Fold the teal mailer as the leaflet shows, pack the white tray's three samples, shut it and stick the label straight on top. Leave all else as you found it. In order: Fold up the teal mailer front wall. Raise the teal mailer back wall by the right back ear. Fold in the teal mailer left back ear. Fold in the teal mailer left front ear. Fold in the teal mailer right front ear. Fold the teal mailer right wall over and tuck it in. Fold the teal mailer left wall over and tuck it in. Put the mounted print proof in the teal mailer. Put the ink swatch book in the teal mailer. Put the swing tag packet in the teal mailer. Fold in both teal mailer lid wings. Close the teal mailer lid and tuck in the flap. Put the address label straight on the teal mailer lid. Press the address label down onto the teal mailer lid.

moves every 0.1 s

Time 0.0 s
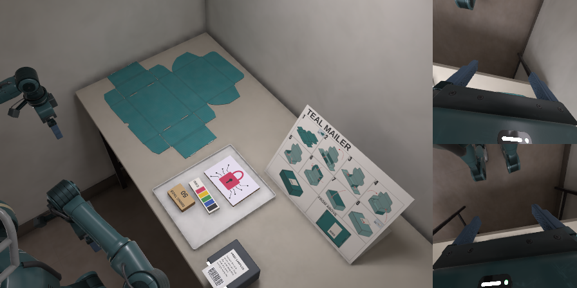C554 R403764366500600501441500581110e455721315 L353763465501600500441500580110e288727430

hold
R500499500 L500499500
R500495500e500495500 L500495500e500495500
R500490500e500489500 L500490500e500489500
R500485500e500484500 L500484500e500484500
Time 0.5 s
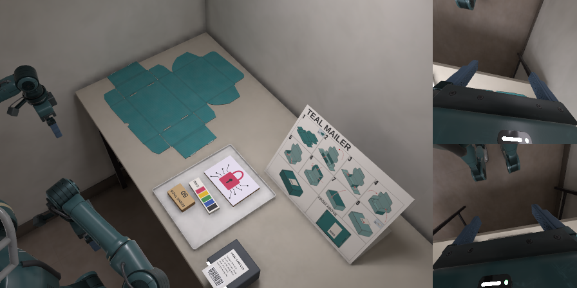C554 R403762366500600501441500581110e455719315 L353761465501600500441500580110e288725430

R500481500e500481500 L500481500e500481500
R500476500e500478500 L500476500e500478500
R500472500e499475500 L500473500e501474499
R500473500e499476500 L500474500e501474499
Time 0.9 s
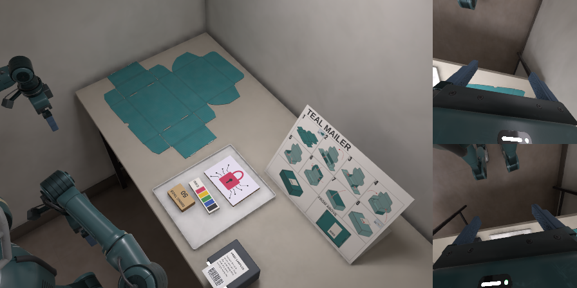C554 R403752366500600501441500581110e455710315 L353751465501600500441500580110e289716430

R500477500e500478500 L500477500e500477500
R500479500e500478500 L500479500e500479500
R500479500e500478500 L500479500e500479500
R500480500e500479500 L500480500e500480500
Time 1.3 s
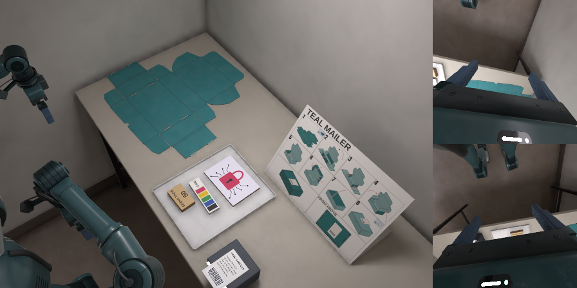C554 R403743366500600501441500581110e455700315 L353742465501600500441500580110e289706430

R500479500e500480500 L500479500e500479500
R500480500e500480500 L500479500e500480500
R500480500e500480500 L500480500e500480500
R500481500e500480500 L500481500e500481500
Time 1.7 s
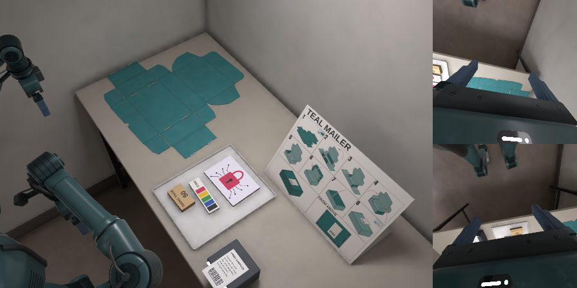C554 R403734366500600501441500581110e455692315 L353733465501600500441500580110e289697430

R500481500e500481500 L500481500e500481500
R500482500e500481500 L500481500e500481500
R500480500e500481500 L500480500e500480500
R500481500e500481500 L500481500e500480500
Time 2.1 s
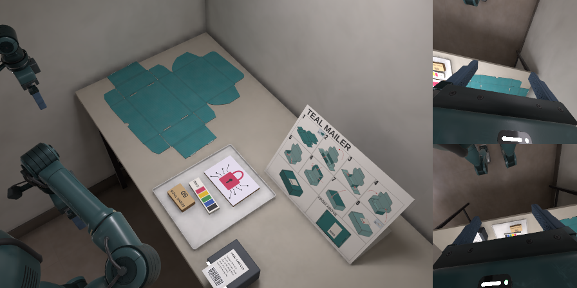C554 R403726366500600501441500581110e455684315 L353725465501600500441500580110e289689430

R500480500e500481500 L500481500e500480500
R500481500e500480500 L500481500e500481500
R500481500e500480500 L500480500e500481501
R500481500e500480500 L500480500e500480501
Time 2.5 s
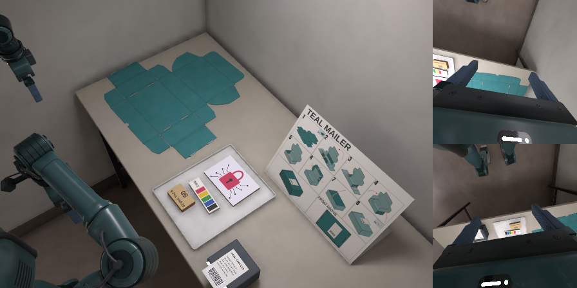C554 R403718366500600501441500581110e455675315 L353716465501600500441500580110e289681430

R500480500e500480500 L500480500e500479500
R500480500e500480500 L500480500e500480500
R500480500e500480500 L500481500e500481500
R500483500e501482500 L500484500e499483501
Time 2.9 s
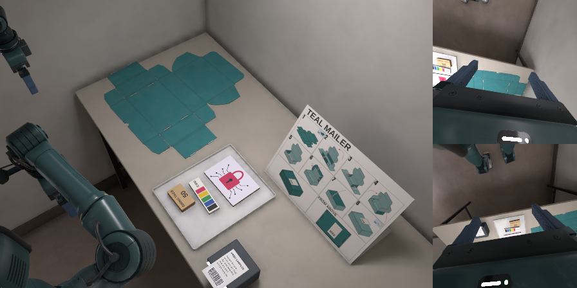C554 R403709366500600501441500581110e455667315 L353708465501600500441500580110e289672430

R500488500e501485501 L500489500e499486501
R500494500e501491500 L500494500e499492501
hold
hold
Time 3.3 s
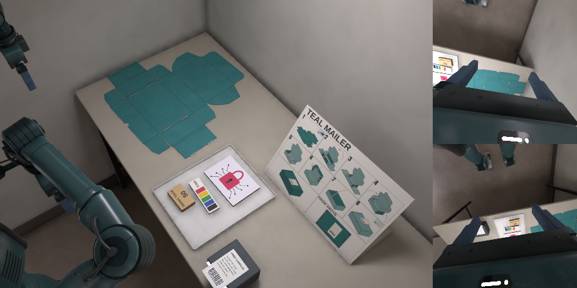C554 R403706366500600501441500581110e455663315 L353705465501600500441500581110e288669430

hold
hold
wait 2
R498501500500500502500
R494502501500501504500
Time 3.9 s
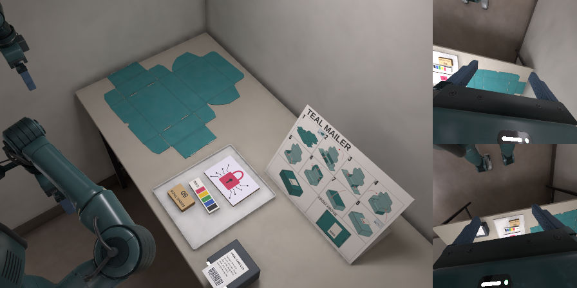C554 R402706366498600501441498581110e456663315 L353705465501600500441500580110e288669430

R489503501500501507500e502504500
R484503501500501511500e502505500
R479503501499502514500e504508500
R475502502499504517500e504509500
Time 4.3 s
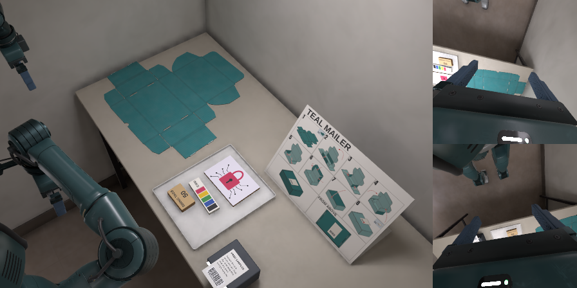C554 R396707367485599500444491582110e457665315 L353705465501600500441500580110e288669430

R471500503499505520500e505512500
R468497503498506523500e506515500
R466493505498507526500e506516500
R465488507497509528500e507517499
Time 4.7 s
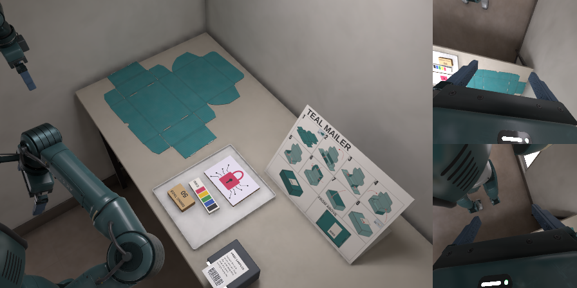C554 R381706369449586501459475588110e459671315 L353705465501600500441500580110e288669430

R465483508496511531500e507520499
R466477511495513533500e507521498
R471472515493515535500e507522497
R477467520491517536500e506525498
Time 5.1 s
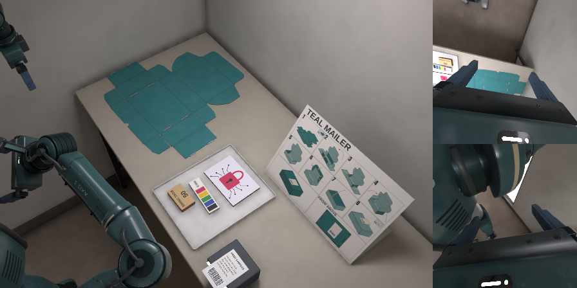C554 R368696374416553508491471595110e462679315 L353705465501600500441500580110e288669430

R485463526489519537500e505527499
R495462532487521538500e505527497
R507464537485523538500e505528495
R519470542482525538500e504529495
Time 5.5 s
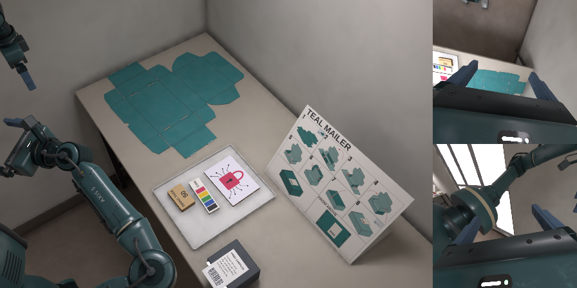C554 R367680387405506530530497595110e464690314 L353705465501600500441500580110e288669430

R531477546479526538500e503530494
R541488549477527537500e503531492
R550503549475528536500e501531492
R557519547472529535500
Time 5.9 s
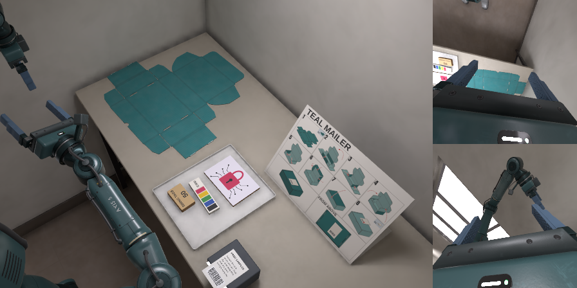C554 R385677407430478568551551569110e465703311 L353705465501600500441500580110e288669430

R561536542469529534500
R561553535467528533500e498530490
R557568525465527530500e497529490
R552580513463526528500e496529489
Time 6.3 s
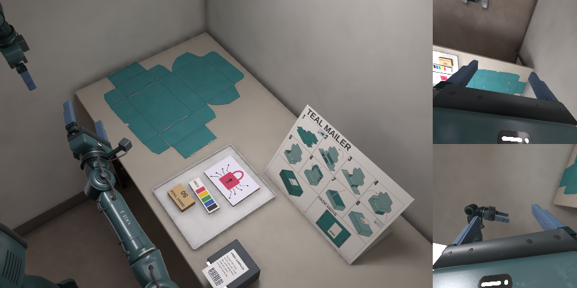C554 R409701421470496595533593514110e464715307 L353705465501600500441500580110e288669430

R544588500462524526500e495527489
R536592488462523524500e494525489
R528588479463523524500e494521490
R523576472465524525500
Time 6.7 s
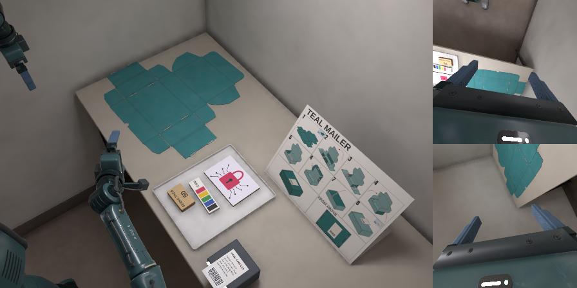C554 R424738415495542591492590458110e462726302 L353705465501600500441500580110e288669430

R520563468468526525500
R518554464470527523500e497508497
R514546461472527520500e498505498
R511540459473527517500e498505499
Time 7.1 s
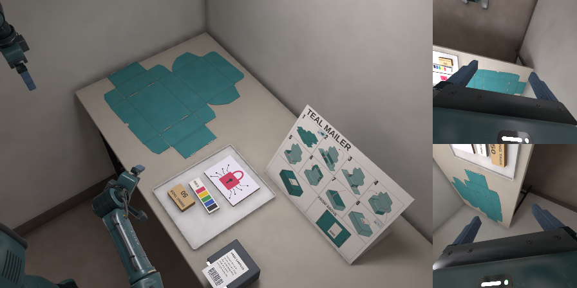C554 R430760400505576564445556438110e460730300 L353705465501600500441500580110e288669430

R507534458475525514500e497506499
R505529458477523511500e497506499
R503523460479521509500e497505499
R502519462480520507500e498504499
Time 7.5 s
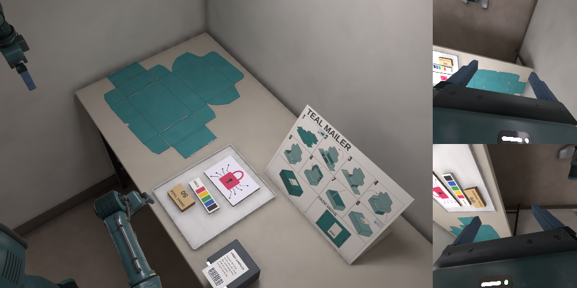C554 R432772383507594534419525448110e459733298 L353705465501600500441500580110e288669430

R501515466482517505500
R500511469484515503500
R499507473487512502500
R499505478489510502500
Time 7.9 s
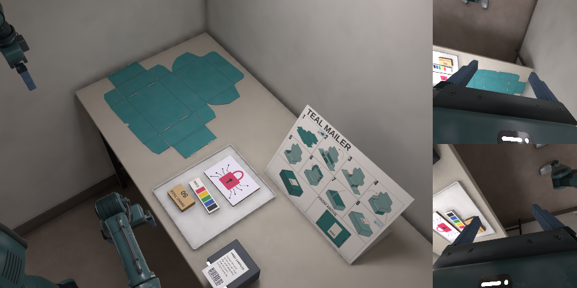C554 R432776370507599511408511462110e458734298 L353705465501600500441500580110e288669430

R500503483491508501500
R500502488493505501500
R500501492496503500500
hold
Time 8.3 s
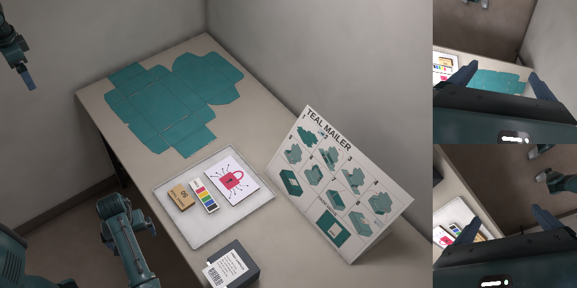C554 R432777366507600502406507468110e458735298 L353705465501600500441500580110e288669430

hold
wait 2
L500501501
L500504503500499499500
L500509505500498498500
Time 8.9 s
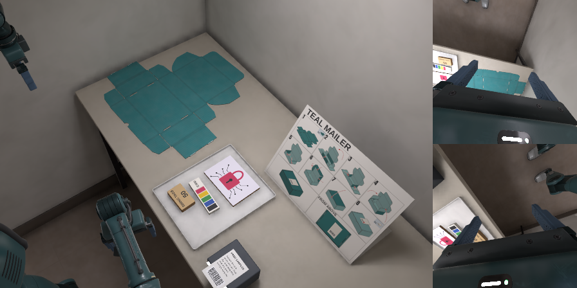C554 R432777365507600502406507468110e458735298 L353706465501600500440501580110e288669430

L500513507500498497500
L500517509499497497500
L500521511499497496500e498525506
L502526512500496495500e498533507
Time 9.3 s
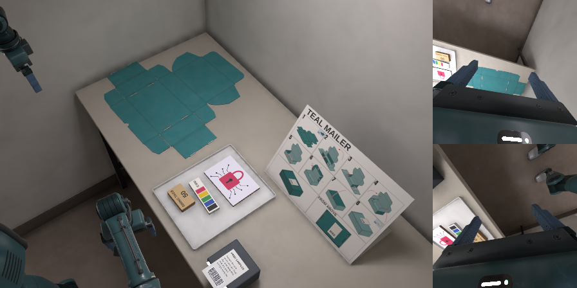C554 R432777366507600502406507468110e458735298 L352713469506600499437504578110e287677432

L504531513500496494500
L506536512499496494500
L510539511498496494500
L514543509498496494500e507537504
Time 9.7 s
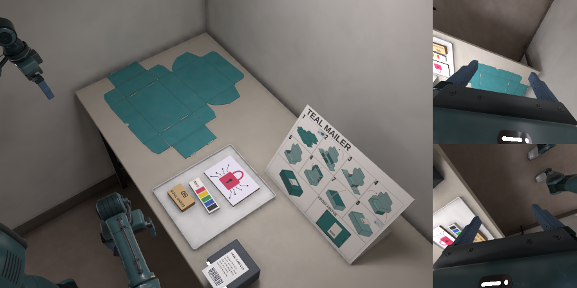C554 R432777366507600502406507468110e458734298 L356729475515599498433512573110e287693434

L518546507499496494500e509544502
L524548503499496494500e514550501
L527550500498497495500e518549499
L529551496498498497500e523550497
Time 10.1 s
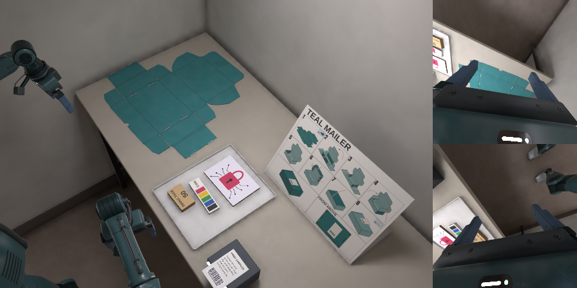C554 R432777366507600502406507468110e458735298 L366751476523597496430519569110e293713435

L530550491498500499500e528549495
L535549486498502500500e533547492
L541546481498503500500e538544490
L547543475498504500500e542541488
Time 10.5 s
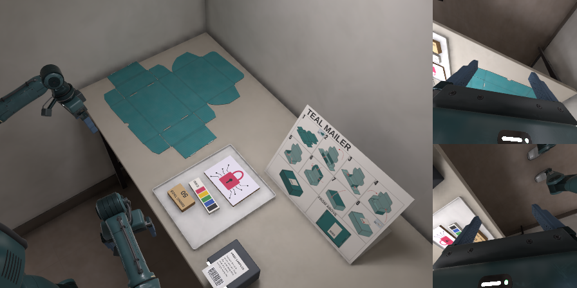C554 R432777366507600502406507468110e458734298 L381771469523597492432522570110e307733432

L551538470499505501500e545537486
L555532466500506501500e548533483
R500500500 L557525463501507500500e549528481
L558519460502508500500e550523479
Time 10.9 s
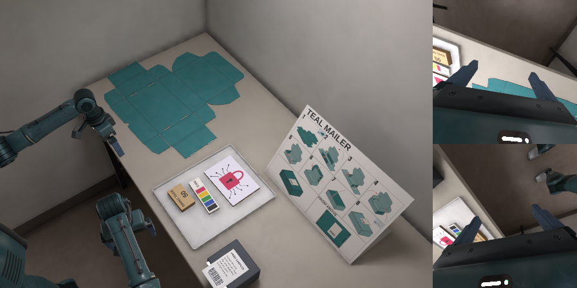C554 R432777366507600502406507468110e458735298 L405784454521597490439521577110e327747425

L555512459503508501500e549517478
L552506458503509502500e549512477
L548501458504510502500e547507477
L545496459505510502500e544504477
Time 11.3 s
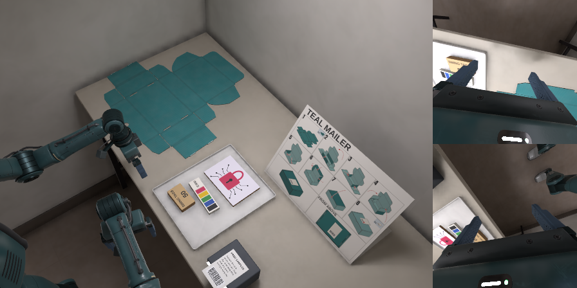C554 R432777366507600502406507468110e458735298 L426786437516598492450515585110e348752416

L542492460505509502500e541500477
L538489462506508501500e537498478
L533488466506508501500e532496479
L529487469505507501500e528496480
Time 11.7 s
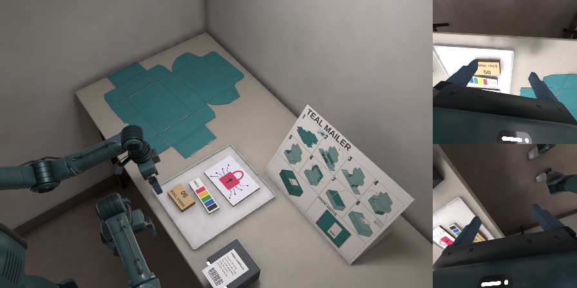C554 R432777366507600502406507468110e458735298 L442782421513599498461507592110e364752406

L525486472505506500500e525495482
L520487476504505500500e519495485
L515489481504504500500e515495488
L511492486e511497491
